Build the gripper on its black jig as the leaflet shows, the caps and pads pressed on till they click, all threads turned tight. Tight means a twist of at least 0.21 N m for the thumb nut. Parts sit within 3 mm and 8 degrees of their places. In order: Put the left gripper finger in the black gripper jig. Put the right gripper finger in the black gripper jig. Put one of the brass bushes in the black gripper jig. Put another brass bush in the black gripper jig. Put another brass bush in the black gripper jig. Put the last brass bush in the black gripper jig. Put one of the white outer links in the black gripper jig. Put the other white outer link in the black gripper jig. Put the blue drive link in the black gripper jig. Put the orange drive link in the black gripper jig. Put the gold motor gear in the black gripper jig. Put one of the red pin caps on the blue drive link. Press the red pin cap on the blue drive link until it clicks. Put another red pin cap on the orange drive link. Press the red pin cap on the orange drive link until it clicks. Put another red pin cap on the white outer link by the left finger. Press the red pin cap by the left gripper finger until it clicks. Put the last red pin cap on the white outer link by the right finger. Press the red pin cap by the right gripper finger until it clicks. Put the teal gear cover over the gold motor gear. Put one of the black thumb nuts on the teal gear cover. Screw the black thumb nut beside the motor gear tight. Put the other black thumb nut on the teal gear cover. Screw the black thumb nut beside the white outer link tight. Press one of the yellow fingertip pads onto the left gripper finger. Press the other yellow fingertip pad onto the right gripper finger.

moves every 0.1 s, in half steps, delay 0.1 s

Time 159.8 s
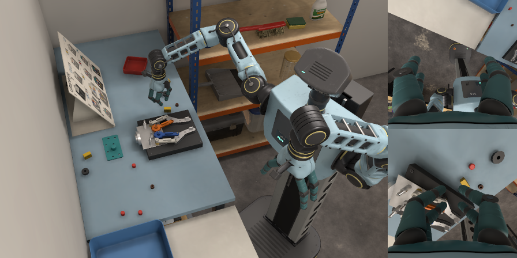C549 R470815567502600497568501574022t518481631i519519631m481519631r481481631e541735580 L565709387500600500435500576112t519566631i519434631m481434631r481566631e630692402

R504498589495608496500t500499500m500501500e506502503
R504500589494608497500e506504503
R503500588495608498500e504504503
R503504588493608499500
R506506588494608501500i500501500r500499500
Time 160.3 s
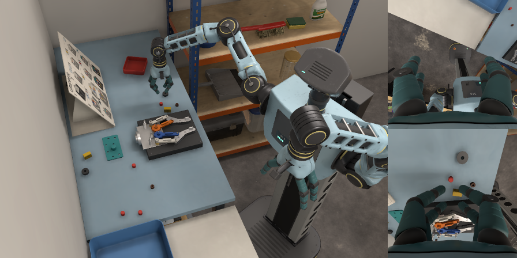C549 R470815585501600492600500507023t518480631i519519631m481520631r481481631e542736581 L565709387500600500435500576112t519566631i519434631m481434631r481566631e630692402

R506508588494608501500
R504508589495608503500
R503510588495608503500
R503514588496608505500
R505520587497608504500
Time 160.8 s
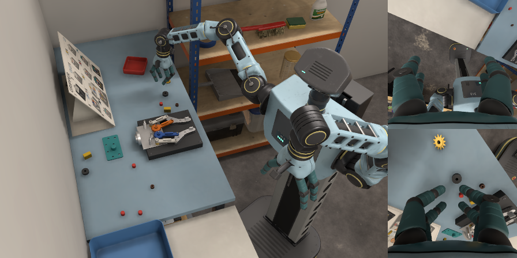C549 R470817603492599489578499437024t518480631i519520631m481520631r481480631e541737581 L565709387500600500435500576112t519566631i519434631m481434631r481566631e630692402

R504524585498606505500
R504530578498596505500e487526501
R505534566500584504500
R505534550500562504500
R502532533501542502500
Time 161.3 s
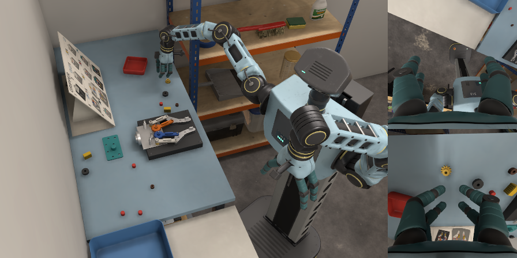C549 R470823618484599496521499402024t518480631i519520631m481520631r481480631e538742581 L565709387500600500435500576112t519566631i519434631m481434631r481566631e630692402

R503522519501522502500
hold
hold
hold
hold
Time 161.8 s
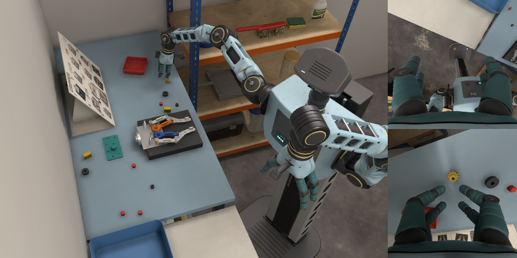C549 R470827622483598498508499400024t518480631i519520631m481520631r481480631e537744581 L565709387500600500435500576112t519566631i519434631m481434631r481566631e630692402

R503502498503496501500
R503508498503492501500
R504518495503482501500
R506526494500474500500
R508534493500470500500
R508540493500470500500
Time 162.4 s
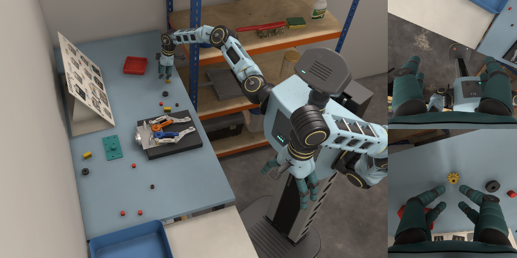C549 R471830621483598497517500402024t518480631i519520631m481520631r481480631e537746581 L565709387500600500435500576112t519566631i519434631m481434631r481566631e630692402

R506536494
R505530497500488500500t500504500i500494500m500495500r500505500
R502520499
R503512501t500504500i500494500m500495500r500505500
Rt500504500i500496500m500495500r500505500
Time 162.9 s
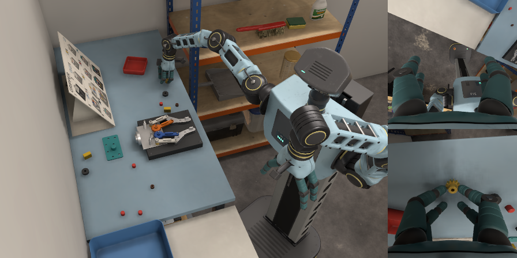C549 R471837621483598495529500404016t518483631i519516631m481516631r481483631e535749580 L565709387500600500435500576112t519566631i519434631m481434631r481566631e630692402

R502504499t500501500i500496499m500497499r500503499
Rt500504498i500492497m500493497r500507497
Rt500506497i500488495m500490495r500510495
Rt500507497i500487495m500491496r500510496
Rt500506498i500487495m500493497r500507497
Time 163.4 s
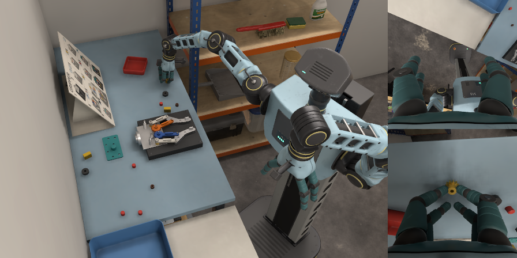C549 R471837620484599495529500404011t518487630i519514630m481507628r481493628e534750580 L565709387500600500435500576112t519566631i519434631m481434631r481566631e630692402

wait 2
R502494499
R502484499
R503464501
R503444501t500504499i500492497m500499500r500501500
R504430500t500502500i500495499m500502502r500498502
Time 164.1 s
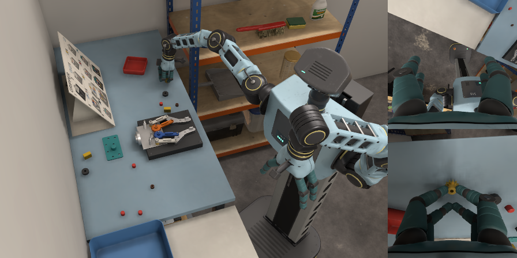C549 R471834621483599495529500404010t518486630i519513630m481506628r481494628e536747581 L565709387500600500435500576112t519566631i519434631m481434631r481566631e630692402

R503426498m500502501r500498501
R503438498t500504499i500494498m500499500r500500499
R503456498t500505498i500493497m500498499r500502499
R502474499t500506498i500491497m500497499r500503499
Rt500503499i500495498m500501500r500499501
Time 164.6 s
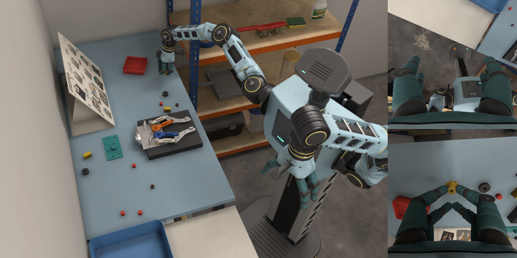C549 R471823620483599496529500404011t518486630i519513631m481507629r481492628e539741581 L565709387500600500435500576112t519566631i519434631m481434631r481566631e630692402

hold
hold
hold
B501500500
B508498500
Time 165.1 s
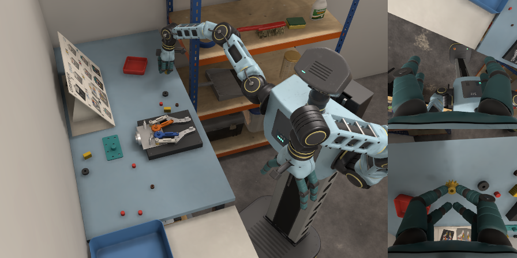C549 R471822620483598495529500404011t518486630i519513631m481508629r481492629e539741581 L565709387500600500435500576112t519566631i519434631m481434631r481566631e630692402

B518494501
B523492501
B519494501
hold
hold
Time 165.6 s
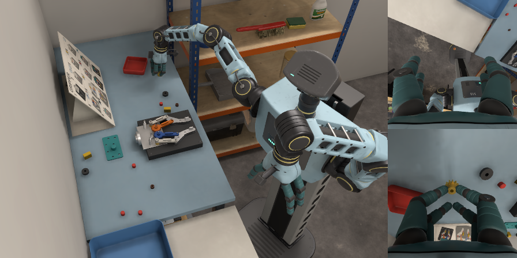C549 R461823616484599495529500404011t518486630i519513631m481508629r481492629e531741577 L554710382501600500435500576112t519566631i519434631m481434631r481566631e622692398

hold
hold
hold
hold
hold
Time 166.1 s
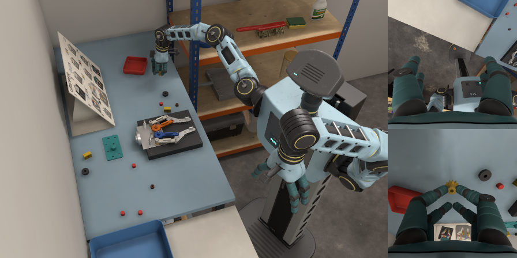C549 R463822617483598495529500404011t518486630i519513631m481508629r481492629e531741578 L557709383500600500435500576112t519566631i519434631m481434631r481566631e622692399

hold
hold
hold
hold
hold
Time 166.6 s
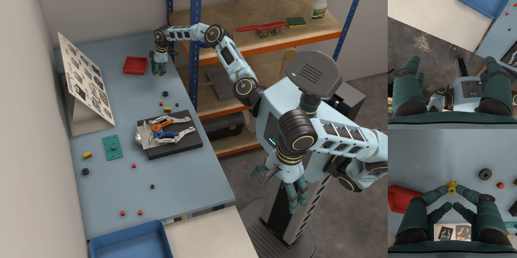C549 R463822617483598495529500404011t518486630i519513631m481508629r481492629e531741578 L558709383500600500435500576112t519566631i519434631m481434631r481566631e622692398

hold
R502492492
R503484480
R503476455
R500472429500498500500
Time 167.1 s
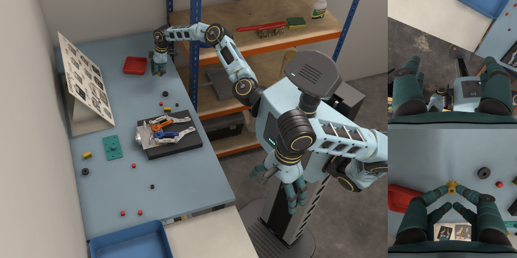C549 R463820614483598495529500404011t518486630i519513631m481508629r481492629e533739578 L557709383500600500435500576112t519566631i519434631m481434631r481566631e622692398

R497472396
R495474372
R495478354498498501500t500504498i500493497m500498499r500502499
R493480344498496501500t500505498i500492497m500497499r500503498
R495484338t500506498i500491497m500496499r500504498e502454478
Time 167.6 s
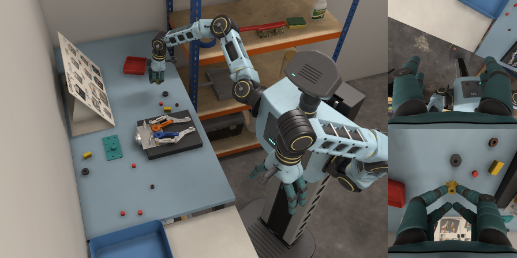C549 R461816590483598496530501405011t518486630i519513631m481507628r481492629e537726575 L557709383500600500435500576112t519566631i519434631m481434631r481566631e622692398

R494486336497496499500t500507498i500489496m500495498r500505498e492462477
R495490338497496499500t500508497i500488495m500495497e485468476
R495492338497496499500r500505498e474472473
R495494338i500487495m500494498r500506498e466478471
R495496338497496499500e458484470
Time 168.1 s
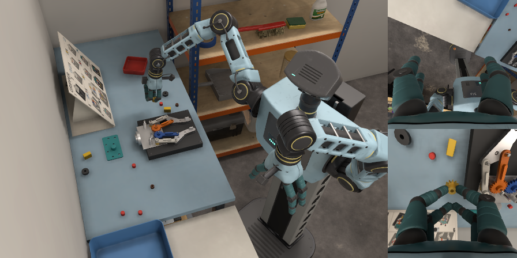C549 R460814558484599495532501405010t518486630i519513631m481506628r481494628e533719569 L557709383500600500435500576112t519566631i519434631m481434631r481566631e622692399

R495500338e451492470
R496502344498496501500e445502471
R497508360e446508473
R497510383
R498514414
